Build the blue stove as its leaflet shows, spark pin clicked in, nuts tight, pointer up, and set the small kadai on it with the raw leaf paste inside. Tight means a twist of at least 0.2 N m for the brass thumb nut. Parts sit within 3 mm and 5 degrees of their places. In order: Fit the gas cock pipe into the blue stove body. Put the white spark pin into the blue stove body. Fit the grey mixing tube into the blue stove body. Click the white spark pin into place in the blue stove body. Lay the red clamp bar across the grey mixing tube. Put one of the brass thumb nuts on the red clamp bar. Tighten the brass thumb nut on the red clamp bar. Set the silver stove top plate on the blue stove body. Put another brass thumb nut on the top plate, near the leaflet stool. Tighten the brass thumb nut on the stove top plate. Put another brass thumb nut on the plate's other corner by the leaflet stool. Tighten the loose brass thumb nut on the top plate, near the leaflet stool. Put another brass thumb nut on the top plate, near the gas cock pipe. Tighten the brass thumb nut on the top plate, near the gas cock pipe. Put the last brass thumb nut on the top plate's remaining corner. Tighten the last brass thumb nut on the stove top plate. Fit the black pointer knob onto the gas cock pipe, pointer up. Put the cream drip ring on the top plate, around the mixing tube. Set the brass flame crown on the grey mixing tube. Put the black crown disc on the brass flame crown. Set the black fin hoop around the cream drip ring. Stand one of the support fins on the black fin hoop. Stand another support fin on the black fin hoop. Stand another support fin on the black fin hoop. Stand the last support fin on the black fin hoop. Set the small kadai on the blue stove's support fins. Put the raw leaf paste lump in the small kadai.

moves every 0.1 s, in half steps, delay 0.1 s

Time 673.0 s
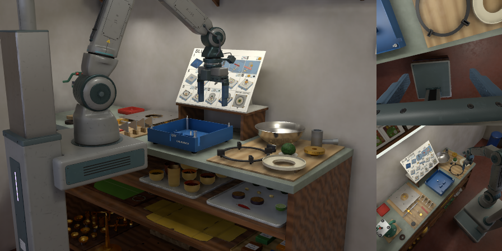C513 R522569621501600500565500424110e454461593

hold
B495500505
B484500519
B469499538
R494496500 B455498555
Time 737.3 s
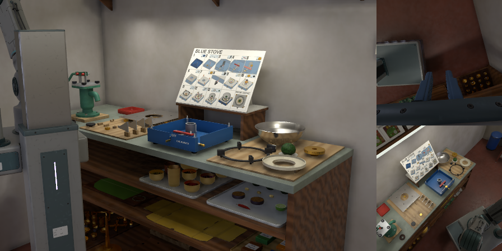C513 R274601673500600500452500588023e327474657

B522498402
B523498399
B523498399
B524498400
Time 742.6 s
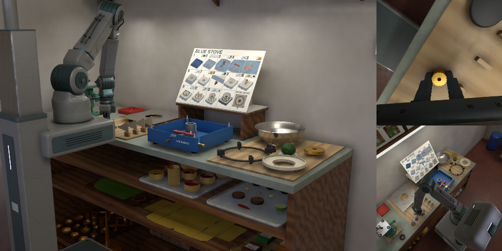C513 R400626752500600500502500600024e415488718

R500500500
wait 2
R500468500
R507438496
R536422477500506500500
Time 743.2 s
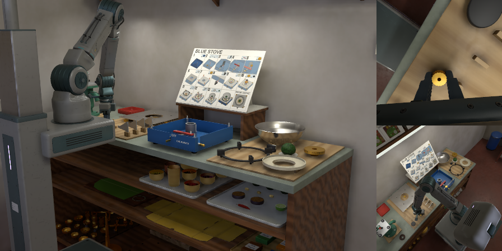C513 R400621753500600500502500600024e416486716

R568430455500514500500
R589436441499518501500
R596442434499520501500
R600450433500520500500
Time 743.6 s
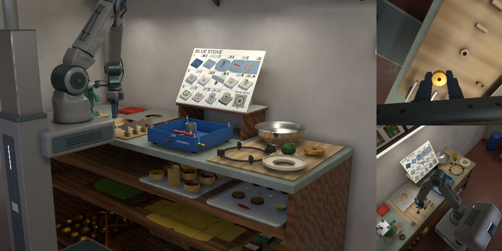C513 R414607743500600500511500599024e422475698

R603458430500520500500
R605468428500520500500
R606476430500522500500
R609480430499522499500
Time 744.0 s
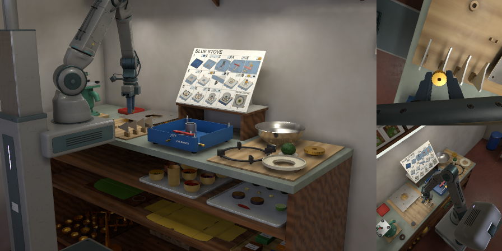C513 R436599728500600501526500597024e426469679

R609482430499522499500
R609482427500522500500
R609484427500522500500
R609488430500522500500
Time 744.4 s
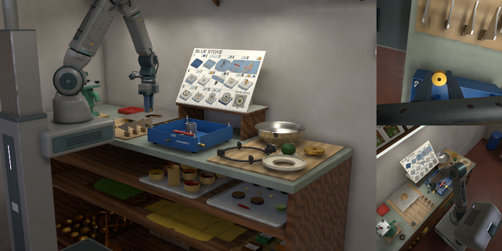C513 R458595713499600500541500591024e430468666

R609496430499520499500
R610506428499522499500
R609514427500522500500
R607522428500522500500
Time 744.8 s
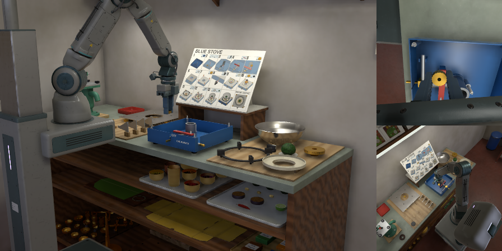C513 R481595698500600500555500584024e436471657

R600528433499520499500
R574534452499514499500
R545536471499508499500
R520524488
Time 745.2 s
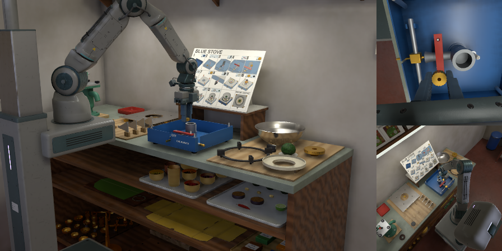C513 R499601686499600500564501577024e447479651

hold
R499500501501500499500
hold
hold
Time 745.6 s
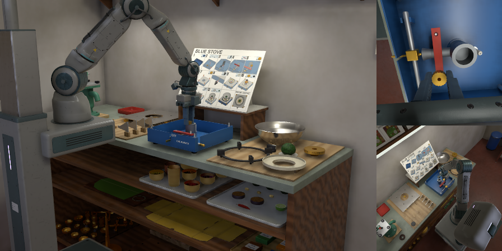C513 R500603685500600500565500576024e450481651

R507508496
R511518491
R511528488
R507532493
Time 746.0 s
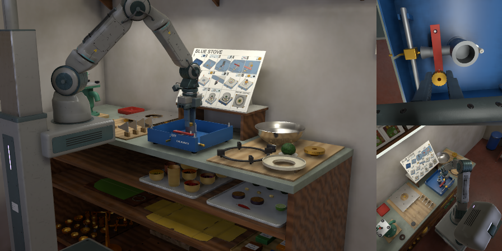C513 R502606684500600500565500576024e451482651

R503524497
R503516500
R500510500
R500508500
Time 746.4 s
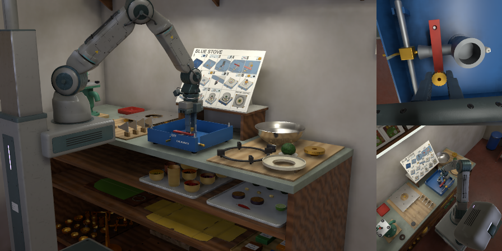C513 R503610683500600500565500576024e454485651

hold
hold
hold
R500506500500550500500
R500510500499600501500
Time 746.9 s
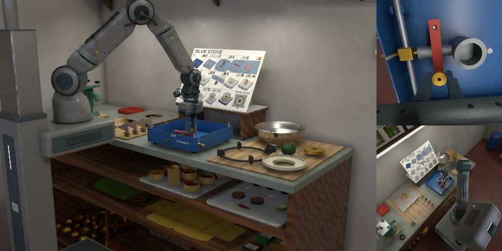C513 R503611683500600500565500576024e455486651

R500508500497622500500
R500502500497622500500
R500502500499624499500
R500502500497624500500
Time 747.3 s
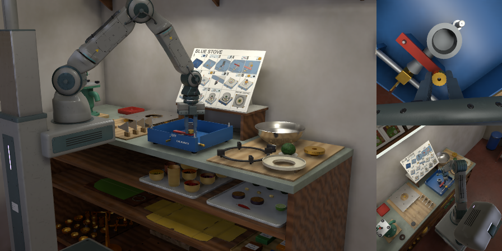C513 R503612683500600500600500508023e453485660

R500502500497624500500
R500502500497624500500
R501502499499624499500
R501502499499624499500
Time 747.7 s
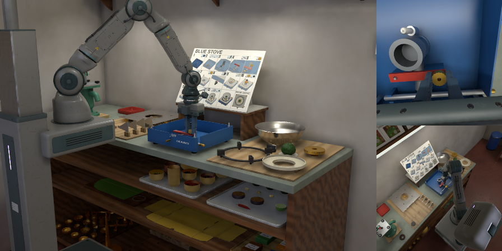C513 R503612683500600500569500428023e451484669

R501502499497622500500
R501502499497622500500
R500502497497624500500
R500500497497624500500
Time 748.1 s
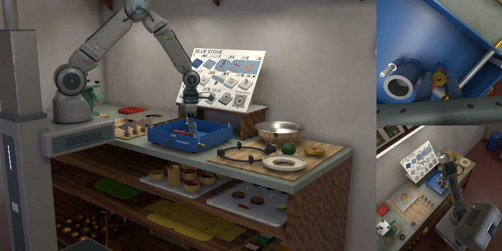C513 R503612683500600500488500401023e448485679

R500500497497624500500
R500500497497624500500
R500500497497624500500
R500500497497624500500
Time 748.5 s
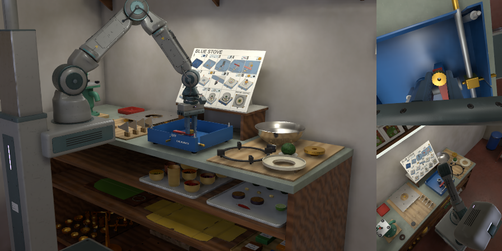C513 R503613683500600501415500447023e446487688

R501500496497624500500
R501500496497624500500
R501500496497622500500
R501500496497614500514
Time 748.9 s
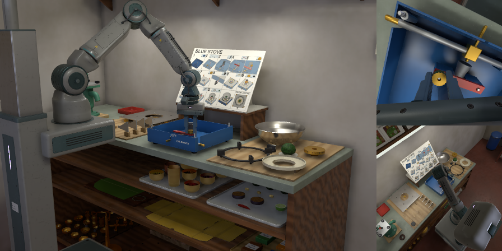C513 R503613683500600501406500533023e443490698

R501500496497574500513
R500502497499530501500
hold
R499500501500492500500
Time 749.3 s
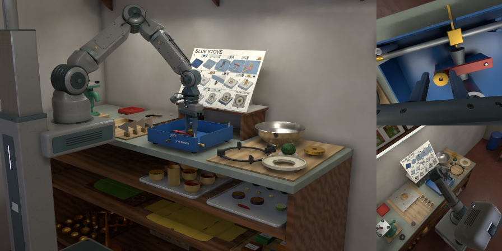C513 R503613683500600500437500578036e442494704

R499500501500450500500
R499500501500406500500
R501500499500382500500
R499500499501376501500
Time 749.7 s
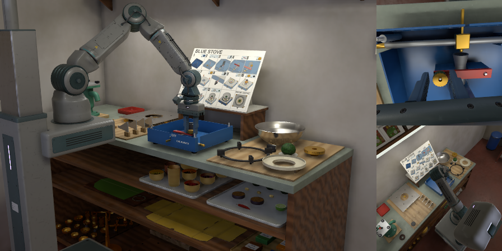C513 R503613683500600500415500553036e443492700

R500498500501376501500
R500498500501378501500
R500500500500378500500
R499500501500376500500
